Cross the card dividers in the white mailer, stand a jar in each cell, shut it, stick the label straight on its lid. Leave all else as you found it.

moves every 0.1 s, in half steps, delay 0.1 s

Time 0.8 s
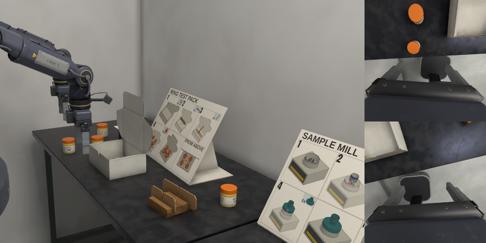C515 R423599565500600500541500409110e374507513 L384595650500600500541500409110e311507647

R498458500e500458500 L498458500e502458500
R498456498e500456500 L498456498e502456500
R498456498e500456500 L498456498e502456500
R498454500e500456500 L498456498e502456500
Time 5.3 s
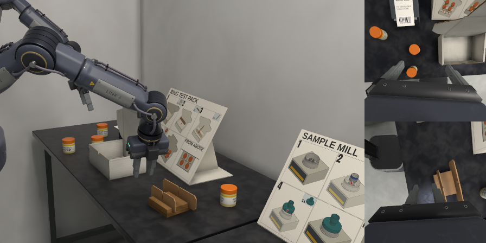C515 R475611533483594530587500548035e417519499 L407589657524597511541500409110e333482649

R500500498500498498500
R498498500
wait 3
R496496502 L496498502
hold
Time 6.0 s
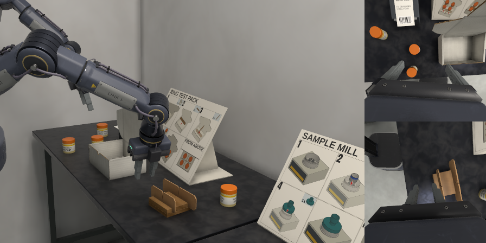C515 R476611532483594530587500549035e418519499 L407589657524597511541500409110e333482649

hold
hold
B500499501
B500490510
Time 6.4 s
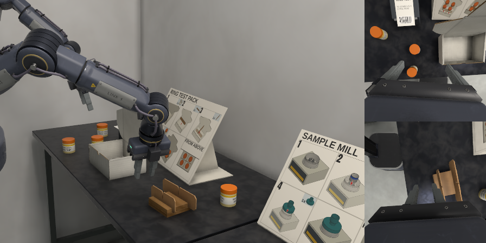C515 R476611532483594530587500549035e417519499 L407589657524597511541500409110e333482649

B501475525
B502460540
B502454546
R500500496 B502458542
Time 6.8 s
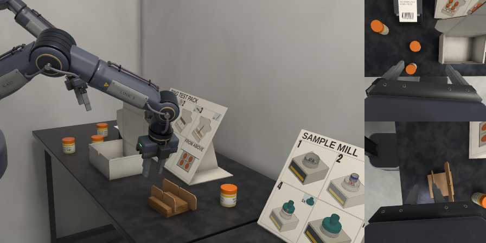C515 R485611536481594528582500557035e430519497 L404589654522597513550500413110e331482639

B501471529
hold
hold
hold
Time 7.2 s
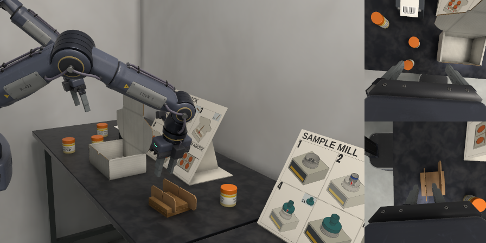C515 R489611539479594527579500562035e436519497 L402589652522597514554500416110e330482633

R498498500500500500500
hold
hold
R498498500
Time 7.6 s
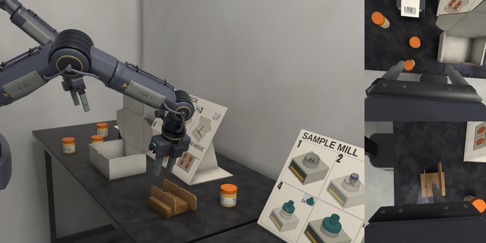C515 R489611539479594527579500562035e436519497 L402589652522597514554500416110e330482633

hold
hold
R498512498 L498500494496498500460
R500530498 L501500488492496499460
R500548496500502500500 L503502480484494501460
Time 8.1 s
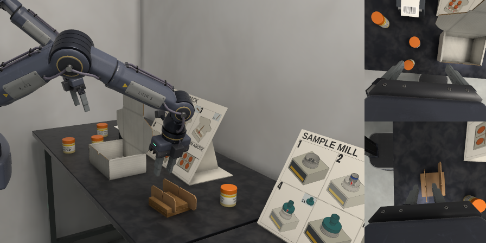C515 R489612538479594527579500562035e437521497 L402589651522597513555499416110e330482633

R500558496 L506504472478492500500
R500558496 L507504466472490500460
R500554498 L507504462470488500460
R498542500 L507504464472490502462
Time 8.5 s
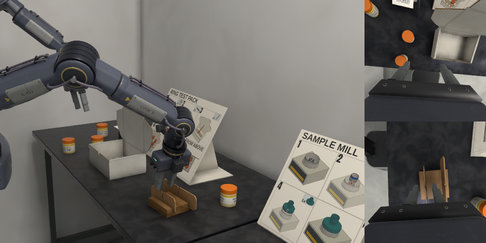C515 R490624538479594527579500561035e440529497 L404590645521598498560485421066e331485637

R498528500 L506502470476492500500
R498512500 L501500484
L498498496496498500500
hold
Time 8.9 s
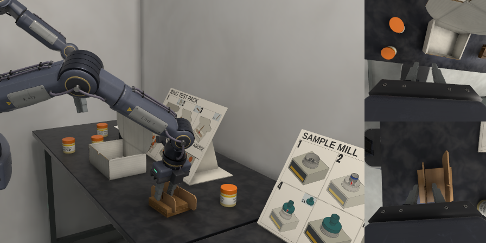C515 R490630538479594527579500561035e441531497 L405591640521597486564476427035e331486640

R498498500498500498465
hold
R498498500500500500500
hold
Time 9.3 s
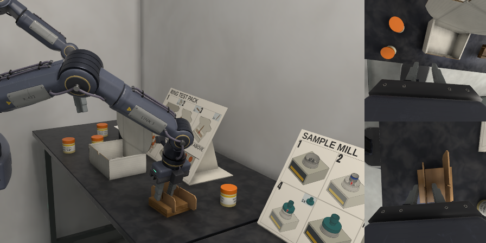C515 R490630538480594527579500561031e441531498 L405591640520597485564476427035e331486640

hold
hold
hold
hold
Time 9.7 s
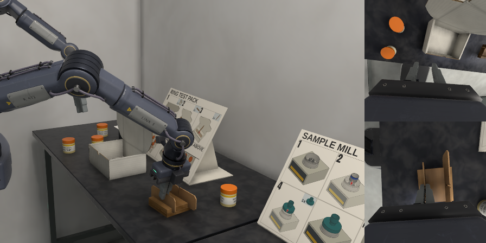C515 R490630538479594527579500561002e441531497 L405591640520597485564476427035e331486640

R498478500 L499500488490498499500
R496454502 L504502476482494501500
R481434511506498504500 L507502466474490502500
R462426521511496513500 L509502459466486501500
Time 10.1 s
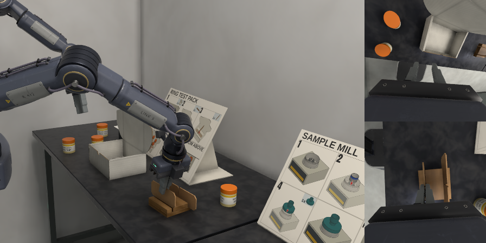C515 R488622538478593528579500561002e439526497 L406591636520595475567468433035e332488642

R446430530519494519500 L509502455464486499500
R431440537522490524500 L509502455464486499500
R423442540526490526500 L511502455464486501500
R425444540526490526500 L511500459464486501500
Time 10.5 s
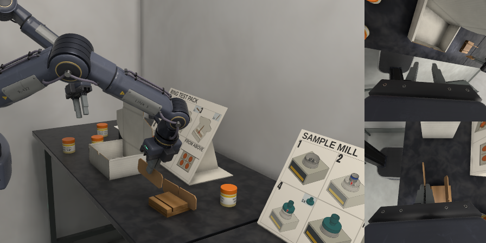C515 R475609546463584540575502566002e436521493 L409592626524586454574453451035e334493648

R423442542526490526500 L511500457464486501500
R423440542526488526500 L511500455464486501500
R423440540526488526500 L511500455464486501500
R425442538524490526500 L511500459464486499500
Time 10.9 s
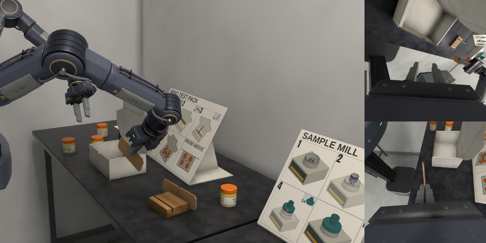C515 R460597555445567550569503572002e434519489 L412592617528572436578444472035e335500655

R423440540524490526500 L511498459464486499500
R425440538524490526500 L511498459464486501500
R429444535524490524500 L511498459464486501500
R435450531522492522500 L513498459464488499500
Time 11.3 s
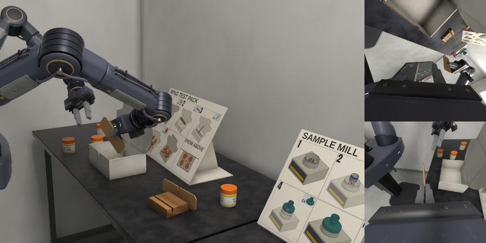C515 R445585563431546556564502577002e433518487 L415592608535553423580441495035e336509662

R450460524517494517500 L513498459464486499500
R469474516511496511500 L511498461464486501500
R483486509506498506500 L511498461464486501500
L513496463464486501500
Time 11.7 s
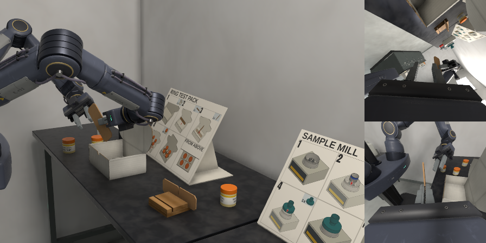C515 R438579567426535557561500579002e433519486 L418592600542532415580443519035e337521669

L513496463464486501500
L513496461464486501500
R496498498 L513498463464486499500
L513498465464486499500
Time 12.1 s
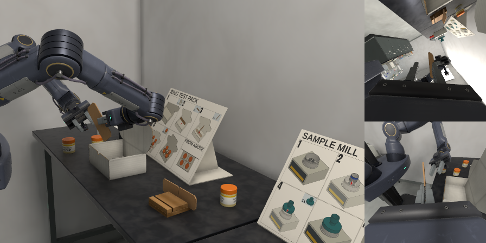C515 R438579567426534557561500579002e433519486 L421591592551510414578452541035e337538674

L511498465464486501500
L511498465464486501500
L513498465466486501500
L513498465464486501500
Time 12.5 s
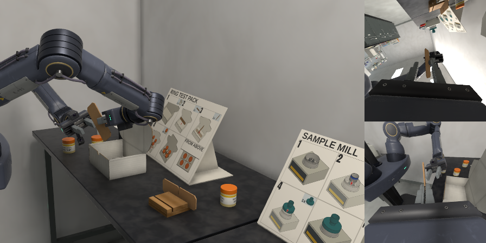C515 R437579567426535557561500579002e433518486 L424591585559489420573466559035e337560676

L513496467464486501500
L512498469466486501500e492618473
L512498469466486501500
R498500500 L510498471466488499500
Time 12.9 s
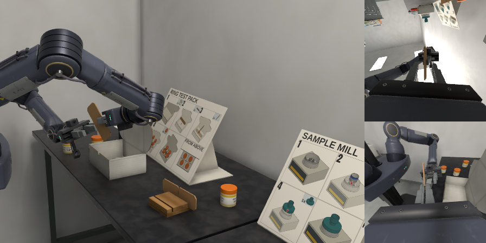C515 R437579567426535557561500579002e433518486 L427591578567470432567484573035e335585671

L508500475470488500500
L508500479476490500500e505562464
L505500484484494501500e512530477
L501500490490496501500e513510489
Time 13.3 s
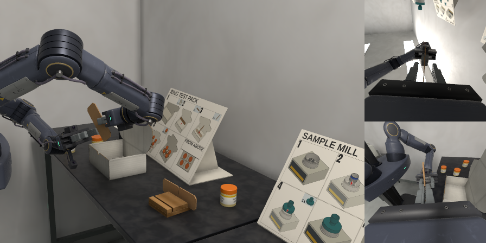C515 R438579566426535557561500579002e433519486 L429591573571459443562498579035e336599663

hold
hold
L498498500
hold
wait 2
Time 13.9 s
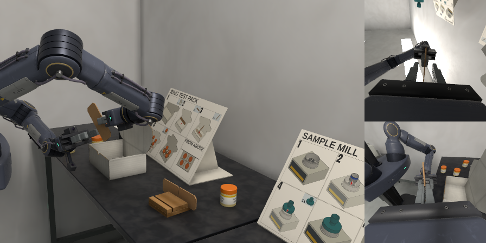C515 R438579566426535557561500579002e433519486 L429591573572458445561500580035e337599663

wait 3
L511490491e522488496
L523482482500500498500e545478491
L534478472e557472486
L536476471e557472484
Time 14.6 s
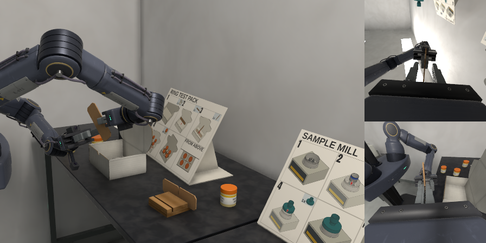C515 R438579566426534557561500579002e433519486 L434589569572458445561500579035e344595661

L532478474502498498500e553468486
L523482482e545468489
L511490491e527478494
hold
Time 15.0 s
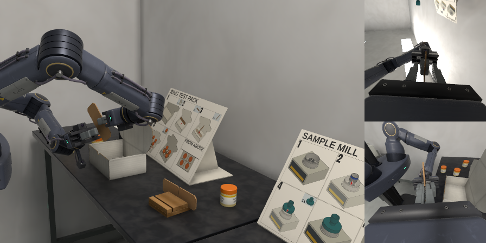C515 R438579566426534557561500579002e433519486 L440585565572458445560498580035e353589659

hold
L498498500500500500465
L498498500
hold
hold
